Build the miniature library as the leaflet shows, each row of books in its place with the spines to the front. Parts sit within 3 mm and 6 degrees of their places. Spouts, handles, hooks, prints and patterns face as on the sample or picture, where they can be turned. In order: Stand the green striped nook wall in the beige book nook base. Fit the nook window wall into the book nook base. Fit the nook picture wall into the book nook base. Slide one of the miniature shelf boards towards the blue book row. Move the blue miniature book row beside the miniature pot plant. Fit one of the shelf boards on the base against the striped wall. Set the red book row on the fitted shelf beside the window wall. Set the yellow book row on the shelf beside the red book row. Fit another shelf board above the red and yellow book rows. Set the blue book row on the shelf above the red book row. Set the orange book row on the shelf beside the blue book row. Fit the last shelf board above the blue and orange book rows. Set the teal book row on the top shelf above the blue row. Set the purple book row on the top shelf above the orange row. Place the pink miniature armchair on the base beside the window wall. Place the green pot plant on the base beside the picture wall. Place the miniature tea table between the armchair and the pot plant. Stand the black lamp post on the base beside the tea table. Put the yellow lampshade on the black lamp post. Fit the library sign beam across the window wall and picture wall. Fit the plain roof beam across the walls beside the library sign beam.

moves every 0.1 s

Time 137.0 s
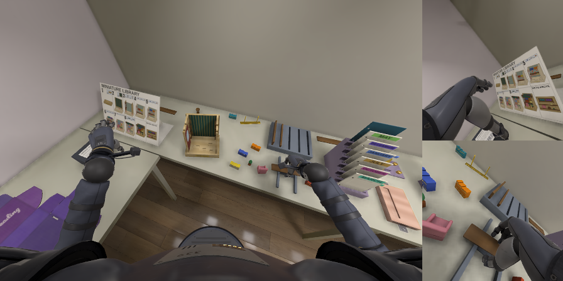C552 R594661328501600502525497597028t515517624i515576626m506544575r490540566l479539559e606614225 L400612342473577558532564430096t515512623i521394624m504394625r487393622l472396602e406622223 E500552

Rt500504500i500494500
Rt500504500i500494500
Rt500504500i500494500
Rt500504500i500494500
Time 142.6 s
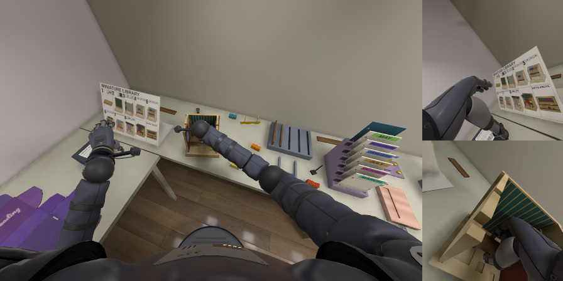C552 R489648368501600501507498600021t515521624i515569625m507545562r490542556l478541551e550607292 L400612342473577558532564430096t515512623i521394624m504394625r487393622l472396602e406622223 E500552

R501500505503500499500
R500500503
hold
hold
R501500500501500500500t502512498i501489498r500501500
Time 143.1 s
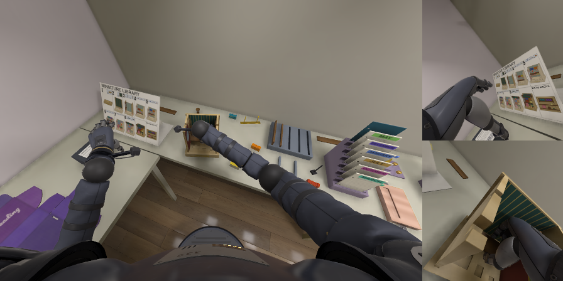C552 R489648369502600504507496600021t515521624i515569625m507545562r490542556l478541551e550606293 L400612342473577558532564430096t515512623i521394624m504394625r487393622l472396602e406622223 E500552

R501500500504500500500t501506499i500495499
R501499500508500500500t500499500i501500500r500499500
R500499499513500499500t499498500i500501500r500499500
R500498499517500499500t499497500i500503500
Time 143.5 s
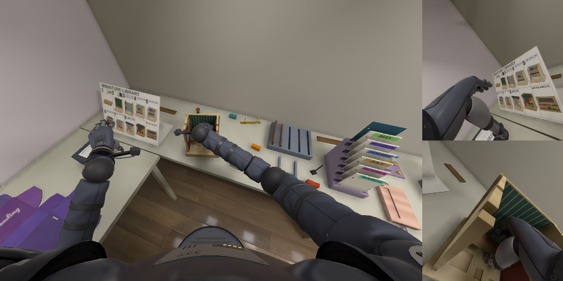C552 R489648370502599515507485599024t515519625i515570626m507545562r490541556l478541551e552609291 L400612342473577558532564430096t515512623i521394624m504394625r487393622l472396602e406622223 E500552

R500496499518500499500t500497500i500504500
R500496500517500499500t500497500i500505500m500499503r500499502l500499501
R500496501516500499500t500499500m500498507r500499504l500499503
R500496501515500500500m500499509r500499507l500499503
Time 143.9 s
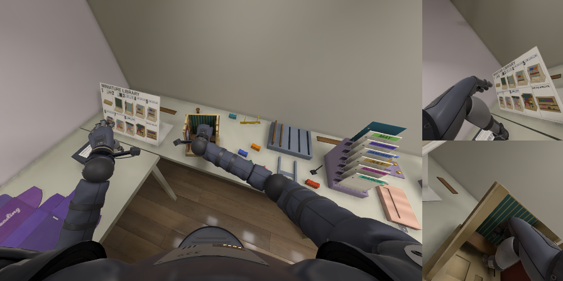C552 R489646371504593537507463593028t515516625i515575626m507544564r490541557l478541552e555612287 L400612342473577558532564430096t515512623i521394624m504394625r487393622l472396602e406622224 E500552

R500497500509500500500t500501500m500499507l501499506
R500499499m500500505r500500504
R500495495r500500502l500500503
R500491491500500500500r500500502l500500502e505499500
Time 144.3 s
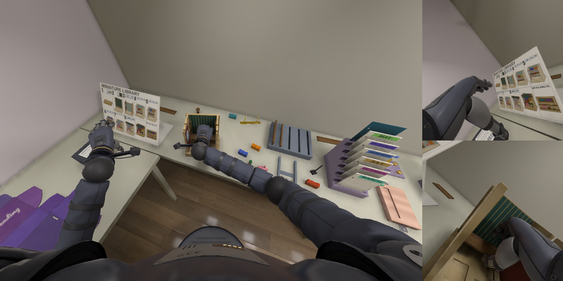C552 R489644370504588547507453588028t515517625i515576626m507543573r490540564l479539558e556613286 L400612342473577558532564430096t515512623i521394624m504394625r487393622l472396602e406622223 E500552

R499488489r500500502
R500488490
R500492492
R500495495
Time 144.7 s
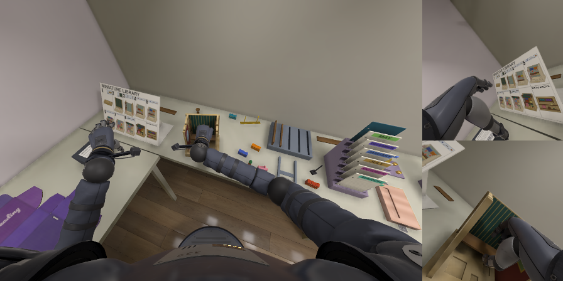C552 R488640366504588547507453588028t515517625i515576626m507543574r490540566l478539559e558614285 L400612342473577558532564430096t515512623i521394624m504394625r487393622l472396602e406622223 E500552

hold
hold
hold
R499490495t500502500i500498500
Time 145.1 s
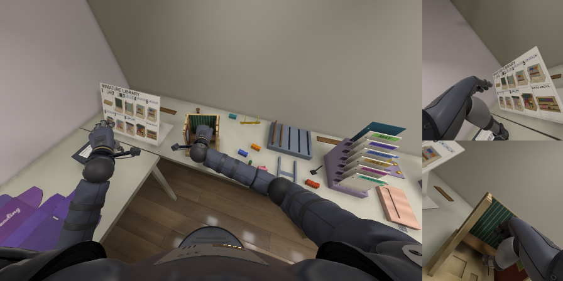C552 R488639366504588547507453588028t515517625i515576626m507543574r490540566l478539559e558614285 L400612342473577558532564430096t515512623i521394624m504394625r487393622l472396602e406622223 E500552

R498479489499501500500t500507499i500494499m500500499r500500499
R498467482499502500500t500504500i500496500m500500501r500501500
R498458477498503500500t500503500i500497500e495496505
R500453473498504500500t501506499i501494499m500500499r500500499l500500499e494495507
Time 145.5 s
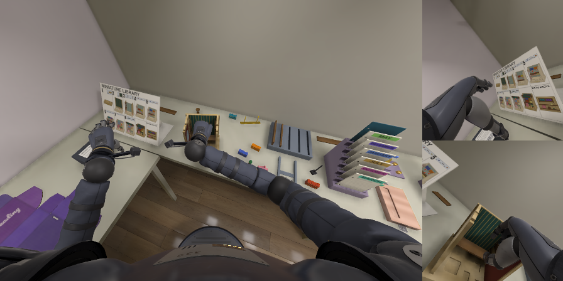C552 R488623357505589545510455589020t515522624i515571625m507543574r490541566l479539559e557613286 L400612342473577558532564430096t515512623i521394624m504394625r487393622l472396602e406622223 E500552

R505453471498504500500t500501500i500498500m500501500r500499500l501500500e493495506
R512456468497504500500i500501500e496497504
R520460467497505500500r500500501l500500501e500497503
R530470467497505500500e509500500
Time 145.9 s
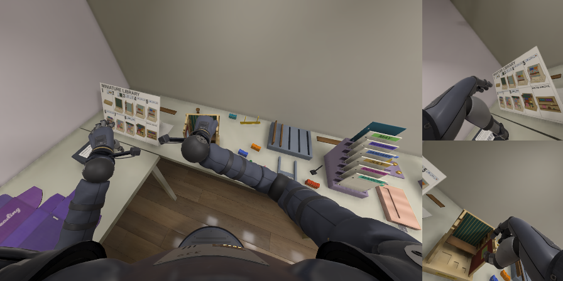C552 R494605343507591542516458589019t515523624i515571625m507544574r490540566l479539559e556612288 L400612342473577558532564430096t515512623i521394624m504394625r487393622l472396602e406622223 E500552

R539480469497504500500e519503496
R546492472497504500500e527509487
R550503476497505500500e530516475
R551512481497505500500e531521463
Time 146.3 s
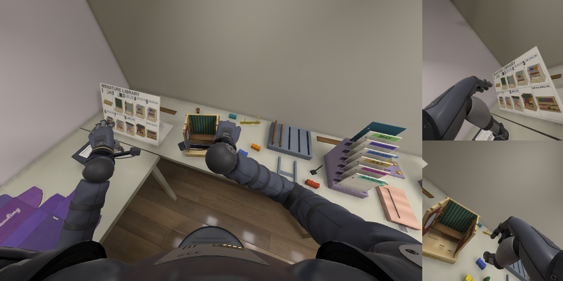C552 R514603332509592538521461590020t515523624i515571625m507544574r490540566l478539560e566615282 L400612342473577558532564430096t515512623i521394624m504394625r487393622l472396602e406622223 E500552

R551518484497505500500e529524451
R550522486498504500500e526524441
R550525489498504500500e529517441
R550527490498505500500e539505449
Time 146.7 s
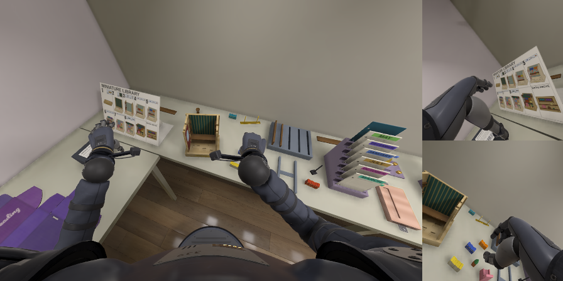C552 R536613326510594534527465590020t515523624i515571625m507544574r490540566l478539560e579624259 L400612342473577558532564430096t515512623i521394624m504394625r487393622l472396602e406622224 E500552

R549528491498505501500e546494455
R548529492498504501500e547487457
R547529492498504500500e545481458
R548528492498504500500e542477460
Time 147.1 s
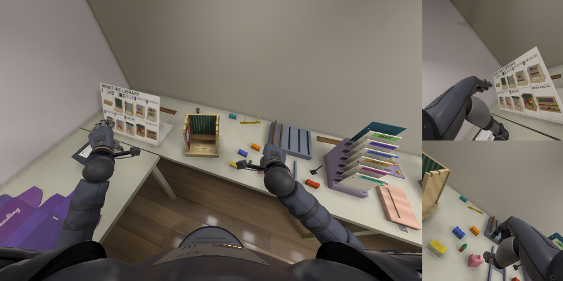C552 R554624322511595530532468589020t515523624i515571625m507544574r490540566l478539560e598619239 L400612342473577558532564430096t515512623i521394624m504394625r487393622l472396602e406622223 E500552

R548527492498504501500e539473462
R548527491498504501500e536469466
R549527491498505501500e532467469
R550526491497505501500e528466473
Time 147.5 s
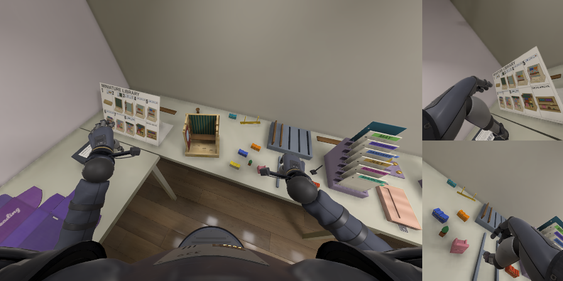C552 R577637318511596526539472588020t515523624i515571625m507544574r490540566l478539560e614606224 L400612342473577558532564430096t515512623i521394624m504394625r487393622l472396602e406622223 E500552

R550524491497504501500e524466476
R550523491498504500500e521466479
R551521490498504500500
R552518490498504501500
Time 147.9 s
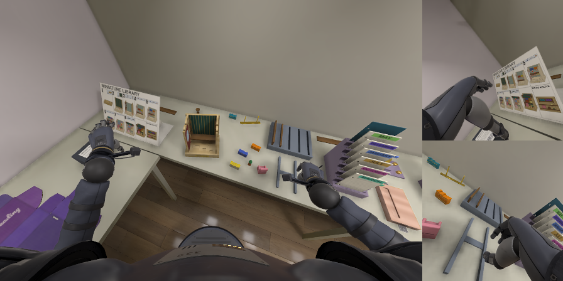C552 R599647314511597522544476586020t515523624i515571625m507544574r490540566l478539560e624591215 L400612342473577558532564430096t515512623i521394624m504394625r487393622l472396602e406622223 E500552

R552514490498504501500
R546506490499503500500e510473488
R537499492e508476490
R524496494e504484493
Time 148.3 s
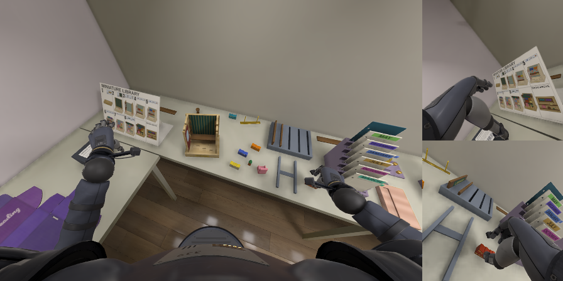C552 R618649310511597520547477585020t515523624i515571625m507544574r490540566l478539560e628580209 L400612342473577558532564430096t515512623i521394624m504394625r487393622l472396602e406622223 E500552

R513497497
R505498499
hold
hold
hold
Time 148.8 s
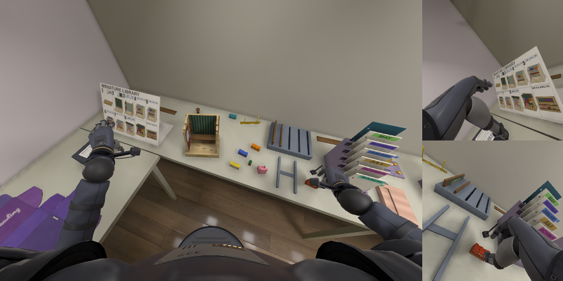C552 R620648310511597520547477585020t515523624i515571625m507544574r490540566l478539560e629577208 L400612342473577558532564430096t515512623i521394624m504394625r487393622l472396602e406622223 E500552

R500508500
R500515500
R500519500
R500521500
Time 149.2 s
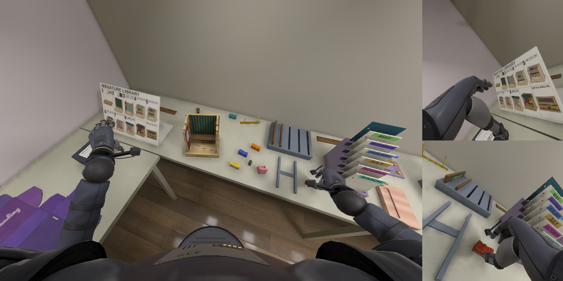C552 R620653310511597520547477585020t515523624i515571625m507544574r490540566l478539560e627581208 L400612342473577558532564430096t515512623i521394624m504394625r487393622l472396602e406622223 E500552

R500519500499500500500e496511503
R499515500e497508503
R500508500e498505501
Re499502499
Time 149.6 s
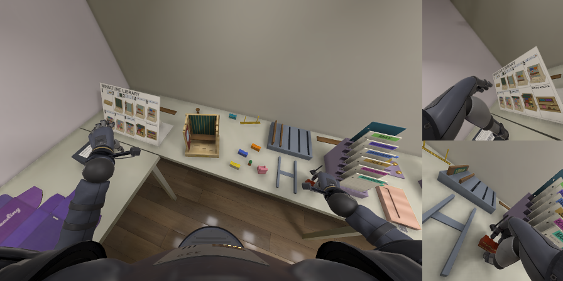C552 R620660310511597519547478585020t515523624i515571625m507544574r490540566l478539560e625585209 L400612342473577558532564430096t515512623i521394624m504394625r487393622l472396602e406622223 E500552

hold
Rt500505500i500497500
Rt500506500i500496500
hold
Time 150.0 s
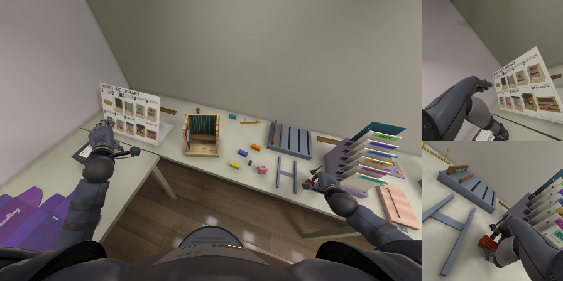C552 R620660310511597519547478585015t515526624i516569625m507544574r490540566l478539560e625585209 L400612342473577558532564430096t515512623i521394624m504394625r487393622l472396602e406622223 E500552

Rt500505500i500496500
Rt500504500i500496500
Rt500504500i500496500
Rt500504500i500496500
Rt499500500i499500500
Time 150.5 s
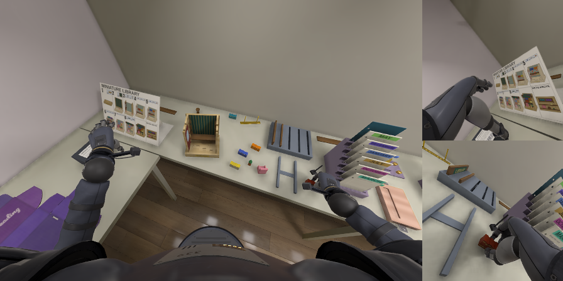C552 R620660310511597519547478585007t515532625i516564626m507544574r490540566l478539560e625585209 L400612342473577558532564430096t515512623i521394624m504394625r487393622l472396602e406622223 E500552

Rt500504499i500496499m500500499r500500499l501500499
Rt501507498i501493498m500500497r500500497l501500497
hold
Rt501507498i501493498m500500497r500500497l500500497
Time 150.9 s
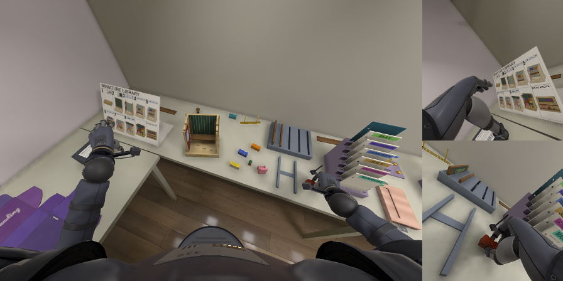C552 R620660309511597519547478585006t515533624i515563625m507544572r490540564l479539557e625585209 L400612342473577558532564430096t515512623i521394624m504394625r487393622l472396602e406622223 E500552

Rm500500497r500500497l500500498
Rm500500497r500500497l500500498
Rt500507498m500500497r500500497l500501498
R499498500
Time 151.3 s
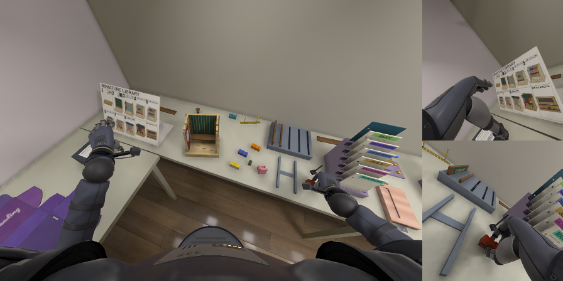C552 R620660309511597519547478585006t515533624i515563625m507544568r490540560l479540555e626585209 L400612342473577558532564430096t515512623i521394624m504394625r487393622l472396602e406622223 E500552

R498490501m500500497r500501498l500501498
R495481502
R483473506e507490508
R470469512m500500499r499501499e507496515
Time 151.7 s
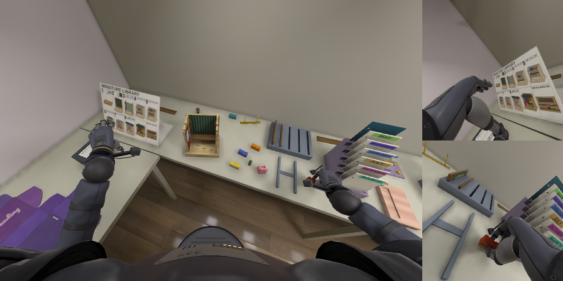C552 R616653311511597519547478585006t515533624i515563625m507544565r490541559l478541553e627582210 L400612342473577558532564430096t515512623i521394624m504394625r487393622l472396602e406622224 E500552

R460470515e503507520
R456473515e497518523
R452478514e492528524
R450483512500499501500e484535526
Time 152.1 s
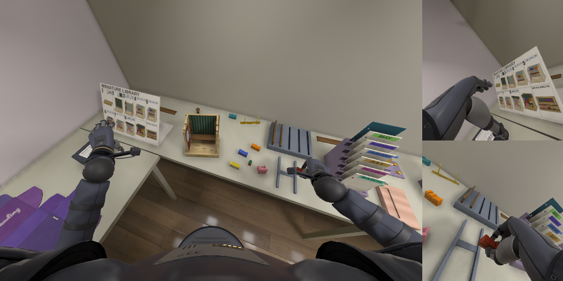C552 R601642316512597519547478585006t515533624i515563625m507544565r490541558l478541553e626589220 L400612342473577558532564430096t515512623i521394624m504394625r487393622l472396602e406622223 E500552

R448487512501497500500e479539526
R447489511501495500500
R447492511500494500500
R447495510500494500500
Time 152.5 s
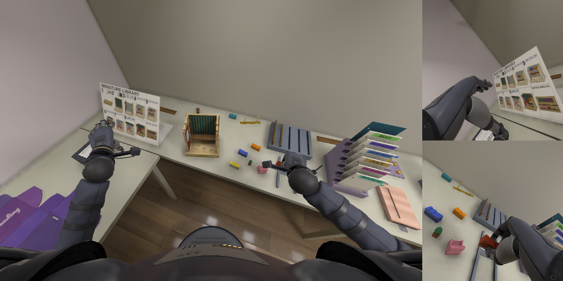C552 R575636322510597521542477588006t515533624i515563625m507544565r490541558l478541553e615606231 L400612342473577558532564430096t515512623i521394624m504394625r487393622l472396602e406622223 E500552

R446496510501494500500
R446496509501495500500
R447496509501495500500e462523529
R447496510501494500500e462518529
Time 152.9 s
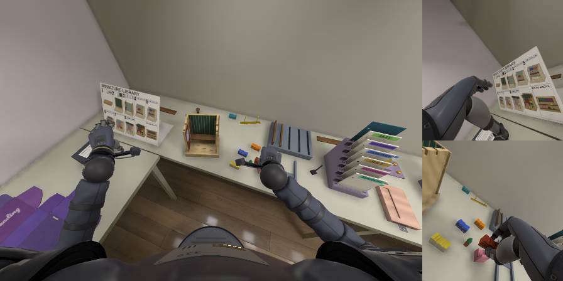C552 R552635326509597523535476590006t515533624i515563625m507544565r490541558l478541553e599619243 L400612342473577558532564430096t515512623i521394624m504394625r487393622l472396602e406622224 E500552

R447496510500494500500e460516528
R446496509500494501500e458513526
R446496509501495501500e459510525
R447496509501495500500e459506524
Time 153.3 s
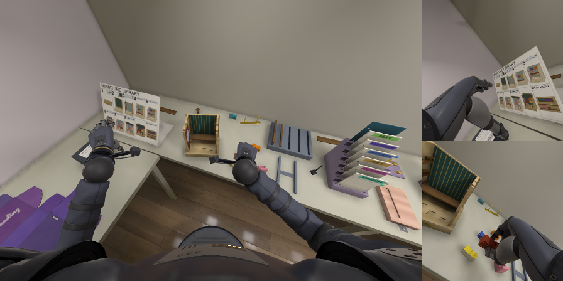C552 R529633330507597524527475593006t515533624i515563625m507544565r490541558l478541553e581625255 L400612342473577558532564430096t515512623i521394624m504394625r487393622l472396602e406622223 E500552

R447496510501494500500
R447496510501494500500
R447497512500494500500
R448497515500494500500e461495521
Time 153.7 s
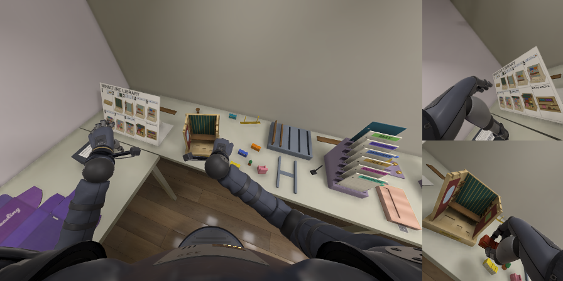C552 R506631335506597525519474595006t515533624i515563625m507544565r490541558l478541553e562626264 L400612342473577558532564430096t515512623i521394624m504394625r487393622l472396602e406622223 E500552

R451500520501495500500e465491522
R455504526501495501500e469488523
R462508535501494501500e482482532
R470511540501494501500e493476540
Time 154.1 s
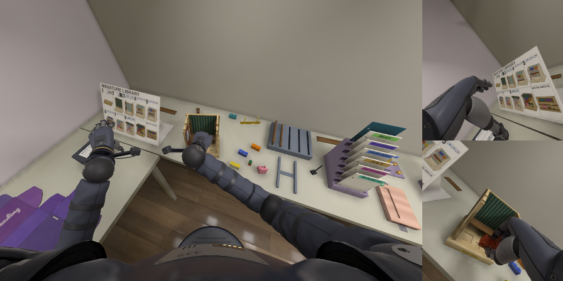C552 R486633346504596526511473596006t515533624i515563625m507544565r490541558l478541553e550620276 L400612342473577558532564430096t515512623i521394624m504394625r487393622l472396602e406622224 E500552

R483512539501495500500e499476535
R492511533e503480527
R498507522500498501500e504487517
R500504513500498501500
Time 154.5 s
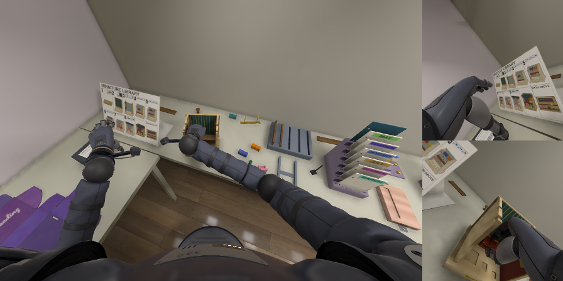C552 R480637359503596527507472596006t515533624i515563625m507544565r490541558l478541553e549611287 L400612342473577558532564430096t515512623i521394624m504394625r487393622l472396602e406622223 E500552

hold
hold
hold
R501503509500501500500e501493508
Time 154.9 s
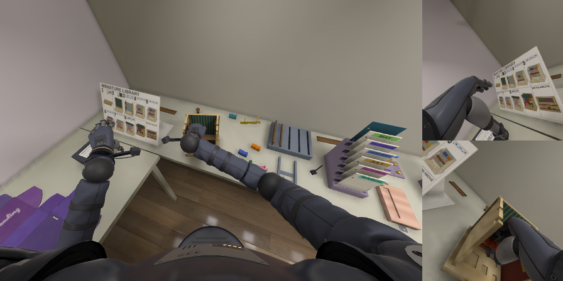C552 R480638362502596527506473596006t515533624i515563625m507544565r490541558l478541553e550611288 L400612342473577558532564430096t515512623i521394624m504394625r487393622l472396602e406622223 E500552

R501506519499502500500e500486515
R502507524e498482518
R501508523499501500500e497483516
R501508515e498488511
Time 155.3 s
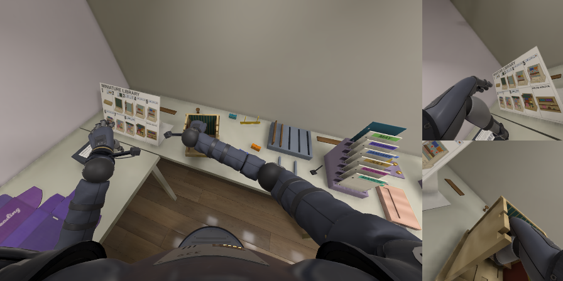C552 R481641370503597526508474596006t515533624i515563625m507544565r490541558l478541553e549604295 L400612342473577558532564430096t515512623i521394624m504394625r487393622l472396602e406622223 E500552

R500508506e499494506
R500505501e500498502
Re500499501
hold
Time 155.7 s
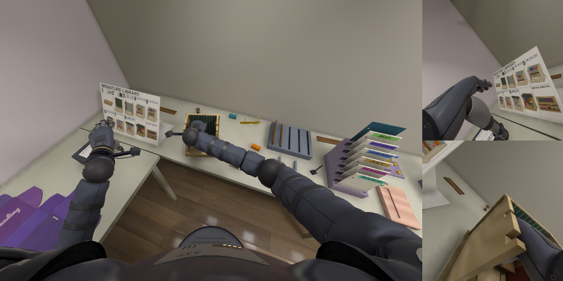C552 R481643372503597526508474596006t515533624i515563625m507544565r490541558l478541553e549603296 L400612342473577558532564430096t515512623i521394624m504394625r487393622l472396602e406622223 E500552

hold
hold
Rt501504499i501497499
Rt501500500i500499500
